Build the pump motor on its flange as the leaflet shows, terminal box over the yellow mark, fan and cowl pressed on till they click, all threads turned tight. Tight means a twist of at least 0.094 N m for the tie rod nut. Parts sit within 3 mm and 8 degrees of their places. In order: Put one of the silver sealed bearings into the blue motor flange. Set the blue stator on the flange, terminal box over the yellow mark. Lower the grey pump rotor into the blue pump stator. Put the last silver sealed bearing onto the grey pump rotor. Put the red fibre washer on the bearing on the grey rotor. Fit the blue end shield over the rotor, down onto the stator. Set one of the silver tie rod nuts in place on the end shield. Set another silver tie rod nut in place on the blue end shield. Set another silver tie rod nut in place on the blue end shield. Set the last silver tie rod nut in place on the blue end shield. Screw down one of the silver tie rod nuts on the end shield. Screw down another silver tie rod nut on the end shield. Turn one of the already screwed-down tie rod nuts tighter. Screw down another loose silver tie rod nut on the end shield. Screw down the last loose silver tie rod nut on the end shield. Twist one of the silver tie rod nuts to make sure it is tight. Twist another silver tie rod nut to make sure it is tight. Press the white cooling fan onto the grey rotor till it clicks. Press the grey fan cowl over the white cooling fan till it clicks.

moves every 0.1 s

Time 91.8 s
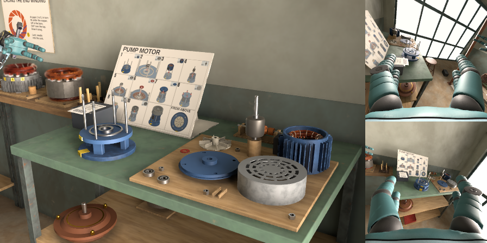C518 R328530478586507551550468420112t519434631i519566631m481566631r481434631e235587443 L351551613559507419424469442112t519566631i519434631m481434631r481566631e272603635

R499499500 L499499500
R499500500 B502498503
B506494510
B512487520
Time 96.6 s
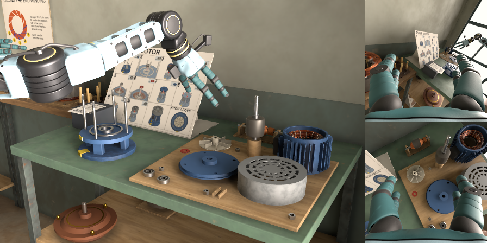C518 R515563504549582530545506411112t519434631i519566631m481566631r481434631e429538442 L341551621600507498501469405112t519566631i519434631m481434631r481566631e276603571

R540474418494532497500e497474497
R525478439496523497500e497480497
R514486463497514498500e497489500
R505492483
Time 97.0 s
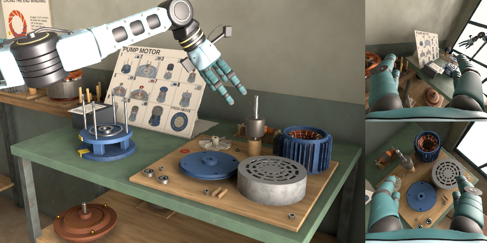C518 R525556484557581513521501402112t519434631i519566631m481566631r481434631e428530441 L341551621600507498501469405112t519566631i519434631m481434631r481566631e276603571

hold
hold
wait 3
R498499499
hold
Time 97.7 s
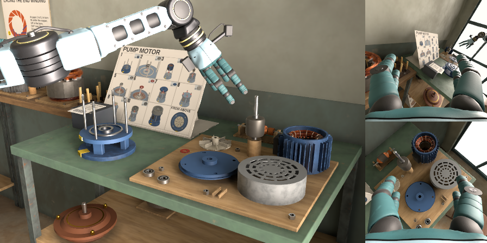C518 R525556483557581512520500402112t519434631i519566631m481566631r481434631e428530441 L341551621600507498501469405112t519566631i519434631m481434631r481566631e276603571

hold
R498499500
hold
hold
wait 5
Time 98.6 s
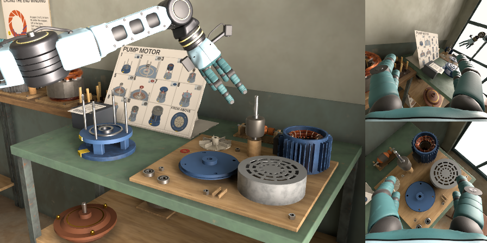C518 R524556483557581512520500402112t519434631i519566631m481566631r481434631e428530440 L341551621600507498501469405112t519566631i519434631m481434631r481566631e276603571

R492506498499497502500t500502500i500498500m500498500r500502500
R484514496497493504500t500512500i500488500m500488500r500512500
R473526492496490505500t500512500
R464534490495488505500t500511500i500489500m500489500r500511500
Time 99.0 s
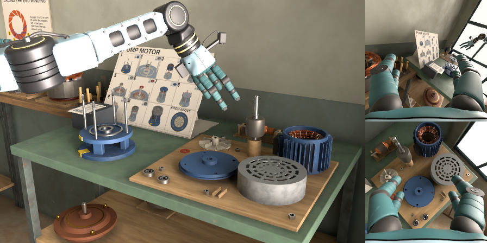C518 R519562482553584513528497404094t519445631i519555632m481555632r481444632e427532435 L341551621600507498501468405112t519566631i519434631m481434631r481566631e276603571

R458540488494487507500t500511500i500490500m500490500r500510500
R456542488492487509500t500511500i500489500m500489500r500511500
R459540489491486512500t500511500i500489500m500489500r500511500
R464535490491487515500t500511500i500490500m500490500r500511500
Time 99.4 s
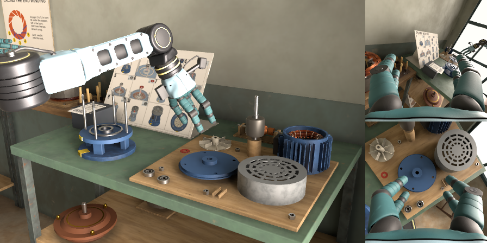C518 R504576478543590512543492410068t519459631i519543632m481543632r481457632e424537422 L341551621600507498501469405112t519566631i519434631m481434631r481566631e276603571

R468531492492487517500t500511500i500489500m500489500r500511500
R471528492492488518500t500512500i500489500m500489500r500511500
R472527493492488519500t500512499i500489499m500489499r500511499
R473526494492489519500t500512499i500488499m500488499r500512499
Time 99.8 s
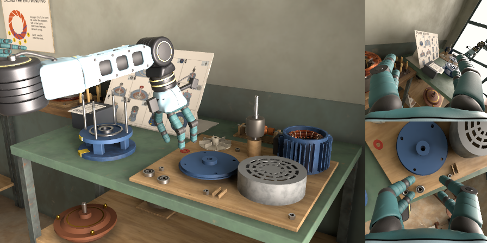C518 R495585475524597509556493417044t519472631i519533631m481533631r481468631e424539421 L341551621600507498501469405112t519566631i519434631m481434631r481566631e276603571

R473525495492489519500t500506500i500488500m500488500r500512500
R475524495493489517500t500504500i500495500m500495500r500505500
R479523496494492513500i500495500m500495500r500505500
R485521497496495508500t500505499i500494498m500494498r500506498
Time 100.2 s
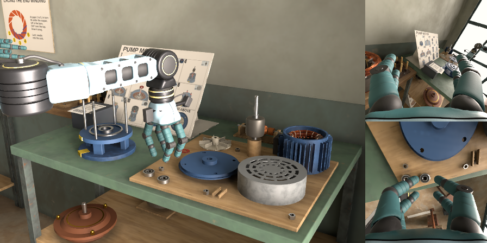C518 R486595474503600501567499426027t519479631i519522631m481522631r481478631e425541424 L341551621600507498501469405112t519566631i519434631m481434631r481566631e276603571

R492515498t500501500i500499500m500499500r500501500
R496507499t500499500i500499500m500499500r500501500
Rr500499501
hold
hold
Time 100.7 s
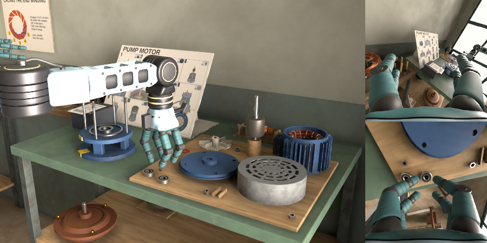C518 R484598473501600500568500426025t519479631i519520631m481520631r481479631e425542424 L341551621600507498501469405112t519566631i519434631m481434631r481566631e276603571

R499508500
R499518500
R499527500
R499531500
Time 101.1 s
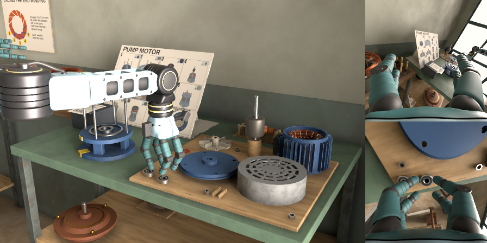C518 R484604473500600500568500426025t519479631i519520631m481520631r481479631e425543425 L341551621600507498501469405112t519566631i519434631m481434631r481566631e276603571

R499528500
R499523500
R499513499
hold
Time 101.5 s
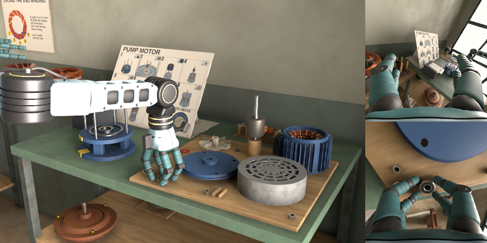C518 R484611474501600500568500426025t519480631i519520631m481521631r481480631e425546426 L341551621600507498501469405112t519566631i519434631m481434631r481566631e276603571

hold
Rt500500501
hold
Rt500504501i500496501m500496501r500504501
Rt500505500i500496500
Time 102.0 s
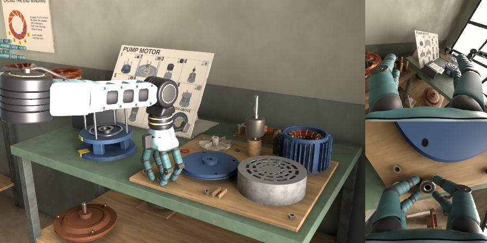C518 R484611474501600500568500426024t519480631i519520631m481521631r481480631e425546426 L341551621600507498501468405112t519566631i519434631m481434631r481566631e276603571

Rt500505500i500495500m500495500r500505500
Rt500506500i500495500m500494500r500506500
R500506498t500505500i500495500
R500506498500500500500t500505500i500495500m500494500
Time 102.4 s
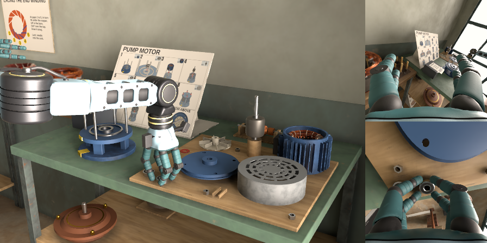C518 R484610474500600500568500426011t519487631i519514631m481517632r481482632e425546426 L341551621600507498501468405112t519566631i519434631m481434631r481566631e276603571

Rt500506500i500495500m500494500r500506500
Rt500506500i500495500m500494500r500507500
Rt500506499i500494499m500498499r500507499
Rt500502499i500497499m500496499r500504499
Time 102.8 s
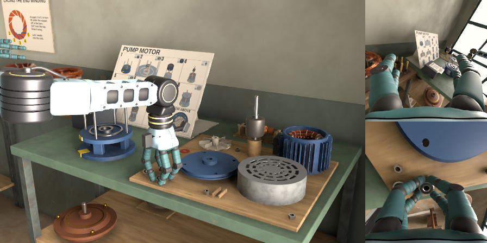C518 R484610474500600500568500427001t519492632i519510632m481516632r481484632e425546426 L341551621600507498501468405112t519566631i519434631m481434631r481566631e276603571

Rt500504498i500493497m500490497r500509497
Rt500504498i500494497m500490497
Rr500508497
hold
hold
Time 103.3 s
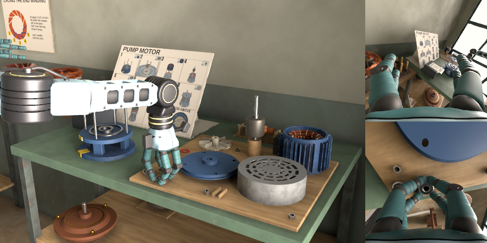C518 R484611474500600500568500427000t519494631i519508630m481515631r481485631e425546426 L341551621600507498501468405112t519566631i519434631m481434631r481566631e276603571

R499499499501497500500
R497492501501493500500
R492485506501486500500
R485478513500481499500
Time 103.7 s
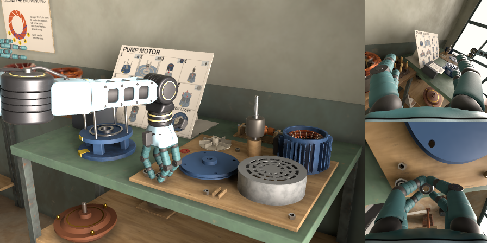C518 R483608475500600500575500434000t519494631i519508630m481514631r481485631e425545425 L342551621600507498501469405112t519566631i519434631m481434631r481566631e276603571

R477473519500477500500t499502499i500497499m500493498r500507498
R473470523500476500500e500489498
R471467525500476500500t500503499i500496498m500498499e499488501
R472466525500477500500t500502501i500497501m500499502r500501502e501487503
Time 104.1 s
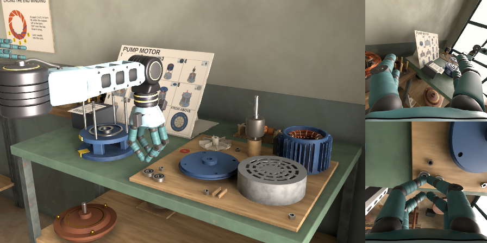C518 R474598483501600500591499458000t518494631i519507630m481508629r481492629e425542424 L341551621600507498501469405112t519566631i519434631m481434631r481566631e276603571

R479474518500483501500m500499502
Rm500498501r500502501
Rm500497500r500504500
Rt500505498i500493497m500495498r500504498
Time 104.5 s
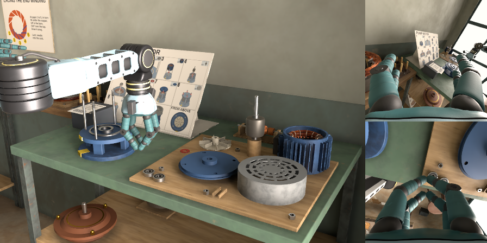C518 R470593486500600500595500468000t518494632i519507632m481507631r481493631e425540424 L341551621600507498501469405112t519566631i519434631m481434631r481566631e276603571

R499500499500500500500
Rt500504498m500496498
Rt500504498i500493497m500496498r500504499
Rm500496498r500504499
Rt500504498
Rt500501499i500497498m500499499r500501499
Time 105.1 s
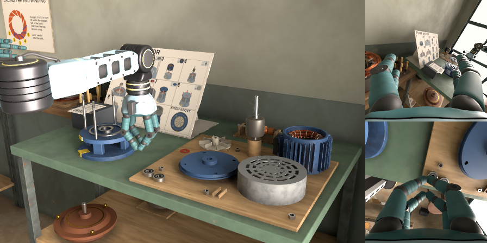C518 R470593486500600500595500468000t518495632i519507632m481506631r481493631e425540424 L341551621600507498501469405112t519566631i519434631m481434631r481566631e276603571

Rt500485504i500513503m500514504r500486504
Rt500465506i500537505m500527506r500466506
Rt500450501i500545503m500550502r500451502
Rt500459496i500540498m500542498r500457497
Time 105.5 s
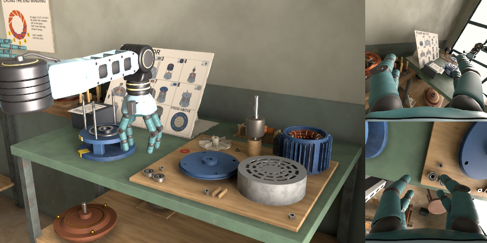C518 R470593486500600500595500468073t518453636i519542637m481541637r481456636e425540424 L341551621600507498501469405112t519566631i519434631m481434631r481566631e276603571

Rt500473494i500531494m500534495r500469494
Rt500487496
Rm500510497
Rr500497499
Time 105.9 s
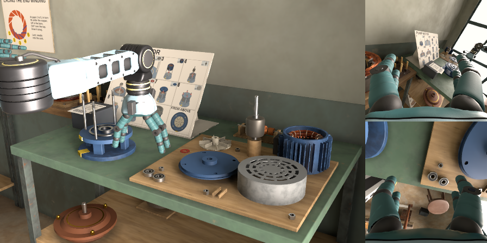C518 R470593486500600500595500468112t518434631i519565632m481565632r481434631e425540424 L341551621600507498501469405112t519566631i519434631m481434631r481566631e276603571

R503502497500504500500t500511499i500489499m500490499r500511499
R510507491500511500500t500512500r500512500
R517513485500518500500t500511500i500489500m500489500r500511500
R520518481500523500500t500511500i500490500m500489500r500511500
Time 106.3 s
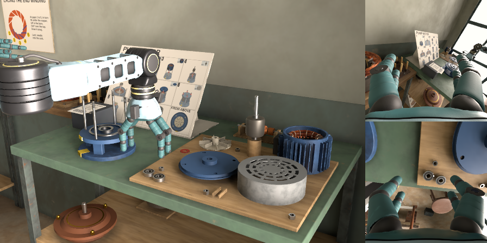C518 R474596483500600500590500455090t518447631i519554631m481554631r481446631e425540424 L341551621600507498501469405112t519566631i519434631m481434631r481566631e276603571

R520520481500524499500t500511498i500489499m500489499r500511499
R517520481500524499500t500511493i500489495m500489494r500511494
R514519484500521499500t500514485i500489488m500488487r500512487
R510519488500517500500t500515484i500484483m500484483r500516483
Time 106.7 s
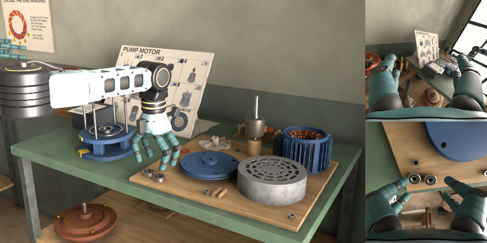C518 R480603477500600500574500433058t518465621i519539624m481539623r481461623e425542424 L341551621600507498501469405112t519566631i519434631m481434631r481566631e276603571

R506515493500510499500t500512487i500486485m500486485r500514485
R502509497500505499500t500509491i500489488m500490489r500510489
Rt500508495i500492492m500491493r500509493
R499500499t500508498i500492496m500492497r500508497
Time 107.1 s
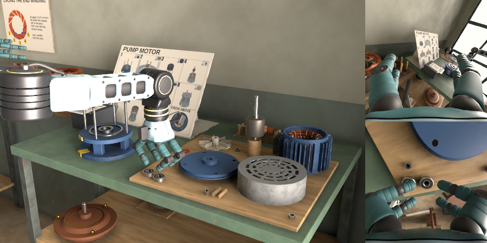C518 R482606476500600500569500428033t519476610i519526611m481526611r481474611e425544424 L341551621600507498501469405112t519566631i519434631m481434631r481566631e276603571

R499500499500500500500i500497498m500497498r500503498
Ri500495500m500495500r500505500
Rt500501499i500497499m500496498r500504498
R499499500i500499499m500498499r500502499
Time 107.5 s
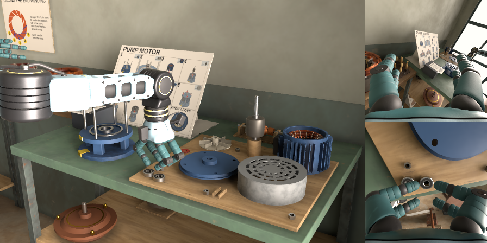C518 R482606476500600500569500428022t518482608i519520608m481519608r481481608e425544424 L341551621600507498501469405112t519566631i519434631m481434631r481566631e276603571

Rt500499500i500498500m500499500r500501500
Rt500500501
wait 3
R500506500
R500514500
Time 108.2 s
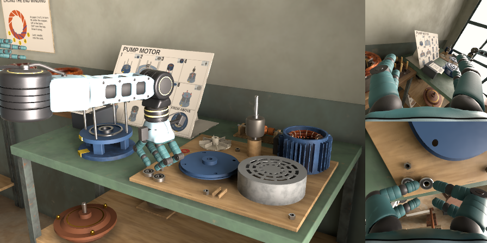C518 R482607476500600500569500428020t519482609i519518609m481519609r481481609e425544425 L341551621600507498501469405112t519566631i519434631m481434631r481566631e276603571

R500521500
R499523500
R499521499
R499517499
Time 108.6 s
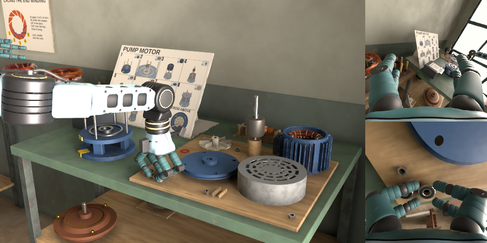C518 R482615476500600500569500428020t519482609i519518609m481519609r481481609e425546426 L341551621600507498501469405112t519566631i519434631m481434631r481566631e276603571

R499510499
hold
Rt500499500
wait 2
Rr500500501
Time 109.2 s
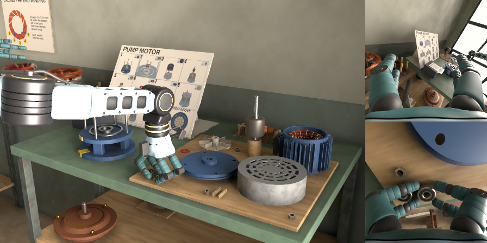C518 R482616476500600500569500428020t518482609i519518609m481518609r481482608e425547426 L341551621600507498501469405112t519566631i519434631m481434631r481566631e276603571

Rt500499501i500501501
Rm500500501
Rt500498501
hold
Rt500504501i500496501m500496501r500504501
hold
Rt500505500i500495500m500495500r500505500
Rt500505500i500495500m500495500r500505500
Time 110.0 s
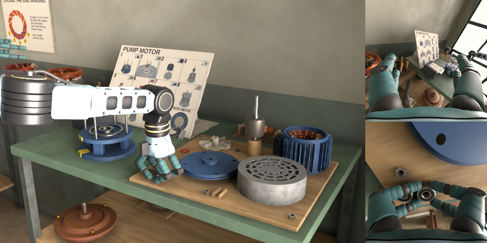C518 R482616476501600500569500428011t518486609i519514609m481514609r481486609e425547426 L341551621600507498501469405112t519566631i519434631m481434631r481566631e276603571

Rt500505500i500495500m500495500r500505500
Rt500500499i500499500m500499500r500501500
Rt500500499i500498498m500498498r500502498
Rm500498498
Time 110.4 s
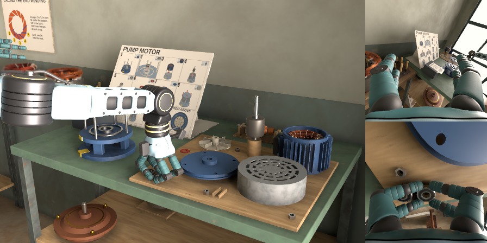C518 R482616476500600500569500428008t518488608i519512608m481512608r481488608e425547426 L341551621600507498501469405112t519566631i519434631m481434631r481566631e276603571

hold
Rt500502500i500497499m500497499r500503499
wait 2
R499495500500497500500
R498489501500493500500
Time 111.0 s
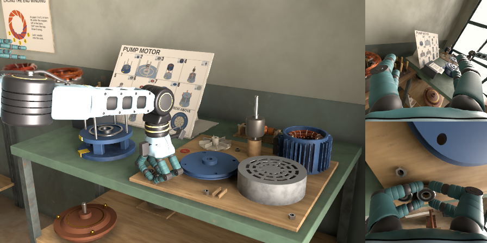C518 R482616476500600500570500429007t518488608i519512608m481512608r481488608e425547426 L341551621600507498501469405112t519566631i519434631m481434631r481566631e276603571

R495483505500486500500
R491480510500481500500
R486476515500478500500
R484472519500477500500
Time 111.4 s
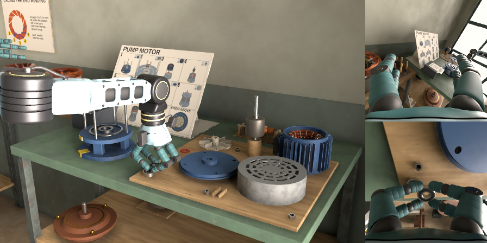C518 R479609480501600500584500446007t519488609i519512608m481512608r481488608e425545425 L341551621600507498501469405112t519566631i519434631m481434631r481566631e276603571

R481468522500477500500
R480464525500476500500
R477460527500476500500e503486508 Le499500500
R476457529500476501500e504485512
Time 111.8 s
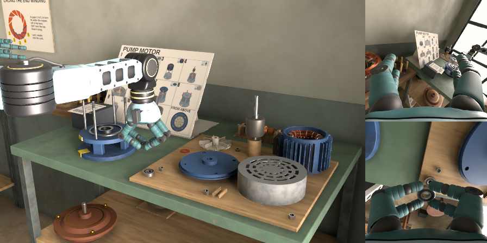C518 R472596489501600500596499473007t519488609i519512608m481512608r481488608e426542426 L341551621600507498501469405112t519566631i519434631m481434631r481566631e276603571

R474456531500477501500e505484516
R472456534500477501500
R469457537500477500500
R467459541500476500500
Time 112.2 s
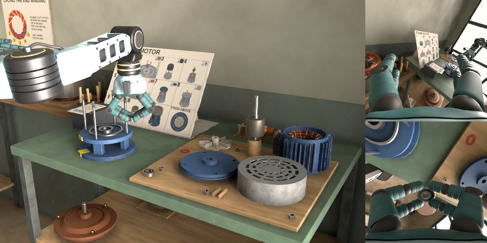C518 R463583499501600501600499497007t519488609i519512608m481512608r481488608e427536431 L341551621600507498501469405112t519566631i519434631m481434631r481566631e275603571

R465461544500477501500
R464464546500477501500
R464468548500478501500
R463472549500477500500
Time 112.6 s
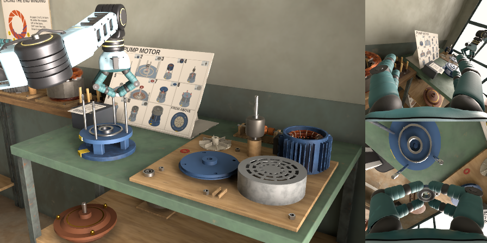C518 R450569517500600500596500528007t519488609i519512608m481512608r481488608e428532443 L341551621600507498501469405112t519566631i519434631m481434631r481566631e275603571

R465476547500477500500
R468482542501478500500
R476491532501484501500e496492529
R484499521501490501500
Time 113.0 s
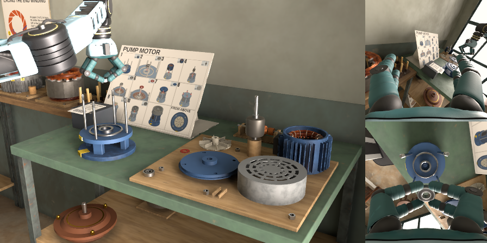C518 R440564532500600500587500550007t519488609i519512608m481512608r481488608e428528457 L341551621600507498501468405112t519566631i519434631m481434631r481566631e275603571

R492502510
R496502503
hold
hold
hold
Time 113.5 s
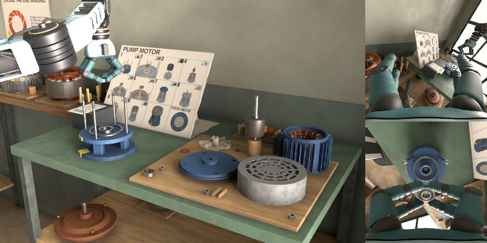C518 R438565533499600501585500552007t519488609i519512608m481512608r481488608e427527459 L341551621600507498501468405112t519566631i519434631m481434631r481566631e275603571

hold
hold
R501500498
hold
hold
R500499498
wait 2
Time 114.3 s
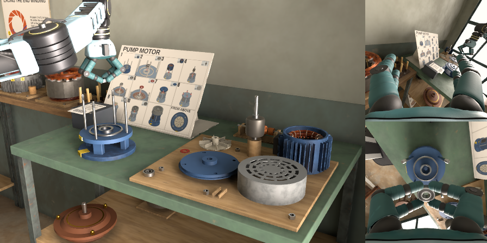C518 R439565533499600501585500552007t519488609i519512608m481512608r481488608e427528459 L341551621600507498501468405112t519566631i519434631m481434631r481566631e275603571

R499508498
R499519497
R499533497
R499542498
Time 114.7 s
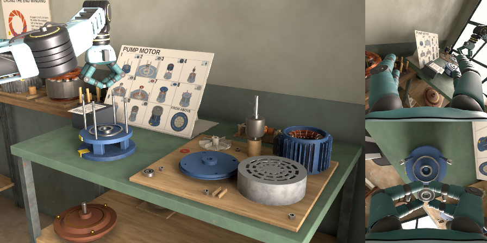C518 R438568533500600501585500552007t519488609i519512608m481512608r481488608e428530458 L341551621600507498501468405112t519566631i519434631m481434631r481566631e275603571

R499548499
R499549499
R499546498
R499539498
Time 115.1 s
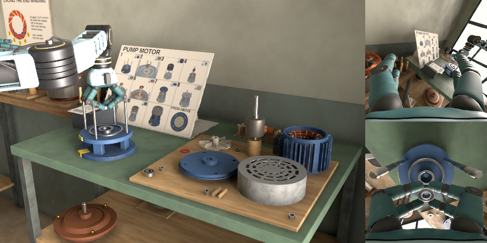C518 R438587533499600501585500552007t519488609i519512608m481512608r481488608e429537456 L341551621600507498501468405112t519566631i519434631m481434631r481566631e275603571

R499531498
R500523499
R499514499
hold
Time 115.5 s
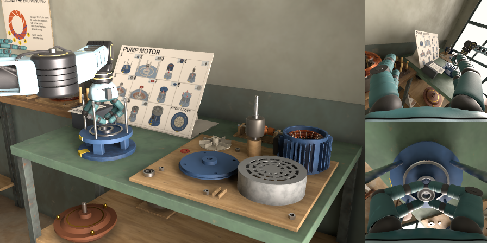C518 R438596533499600501585500552007t519488609i519512608m481512608r481488608e429541456 L341551621600507498501469405112t519566631i519434631m481434631r481566631e275603571

R499502499
hold
hold
R500504499
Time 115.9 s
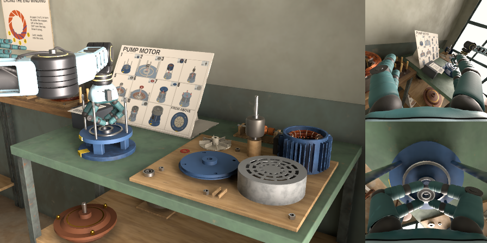C518 R438597533499600501585500552007t519488609i519512608m481512608r481488608e429541456 L341551621600507498501468405112t519566631i519434631m481434631r481566631e275603571

R500509500t500502498i500498499m500498499
R500512500
R500511500
R499507499
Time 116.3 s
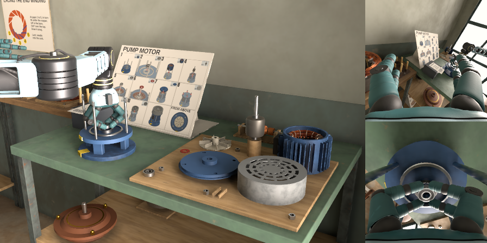C518 R438600533499600501585500552007t519489608i519512608m481512608r481488608e429543456 L341551621600507498501468405112t519566631i519434631m481434631r481566631e275603571

hold
hold
hold
R500500499
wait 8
Rt500501500i500499500m500499500r500501500
